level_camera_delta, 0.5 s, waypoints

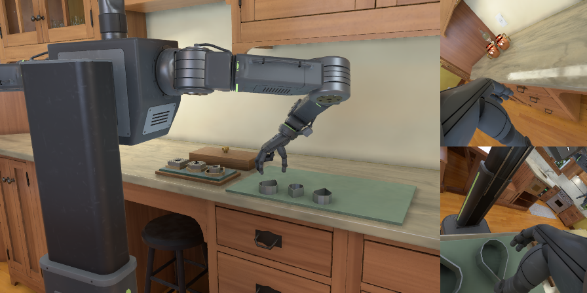R 156 329 1098, 0 100 1, -99 0 -12, 60, tips 12 3 105, 20 75 105, 5 75 105, -8 34 56, -18 33 50. L -647 202 1335, 0 100 0, 33 0 -94, 81, tips 13 10 103, 18 -89 104, 3 -90 105, -11 -90 102, -24 -88 86. Base. Camera 403, -1 22 98, 100 3 0

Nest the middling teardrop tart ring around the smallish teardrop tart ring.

R564518448499493499501t500500500i500500500m500500500r500500500l500500500 L500500500500500500500 B500500500
